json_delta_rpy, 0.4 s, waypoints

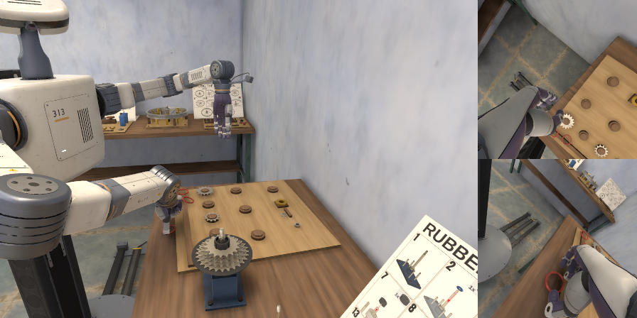R 367 16 20, 4 1 -100, -43 90 0, 29, tips 16 16 107, 16 78 108, 6 43 74, -10 40 66, -22 39 59. L 469 363 239, 12 -67 -74, 13 -73 68, 31, tips 24 -57 117, 21 -103 125, 4 -103 125, -12 -104 122, -28 -102 103. Base. Camera 734 -654 526, -19 91 -36, 98 21 0

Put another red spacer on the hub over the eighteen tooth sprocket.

{"right": {"position": {"x": 5.5, "y": 1.9, "z": -19.7}, "thumb": {"thumb_x": -0.1, "thumb_y": -0.2, "thumb_z": 0.0}, "index": {"index_x": -0.3, "index_y": 0.1, "index_z": 0.0}, "middle": {"middle_x": 0.0, "middle_y": 0.0, "middle_z": 0.1}, "ring": {"ring_x": 0.0, "ring_y": -0.1, "ring_z": -0.4}, "little": {"little_x": 0.3, "little_y": -0.4, "little_z": -0.4}}, "left": {"position": {"x": 0.3, "y": 0.0, "z": -0.4}, "grip": 0.32, "thumb": {"thumb_x": 0.0, "thumb_y": -0.1, "thumb_z": 0.0}, "index": {"index_x": -0.1, "index_y": 0.1, "index_z": 0.3}, "middle": {"middle_x": -0.1, "middle_y": -0.4, "middle_z": 0.2}, "ring": {"ring_x": -0.1, "ring_y": 0.0, "ring_z": 0.0}, "little": {"little_x": -0.5, "little_y": -0.2, "little_z": 0.2}}, "base": {"forward": 0.0, "left": 0.1, "turn_left": 0.0}}
